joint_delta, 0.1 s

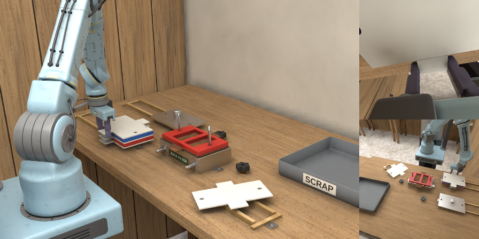R joints -39 38 15 116 -28 33 60, 354 349 50, 0 -1 -100, 0 -100 1, 44. Torso joints 523. Base. Camera -273 -1059 634, 52 78 -35, 82 -57 -5

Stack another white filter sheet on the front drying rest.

R500500500501500498500509
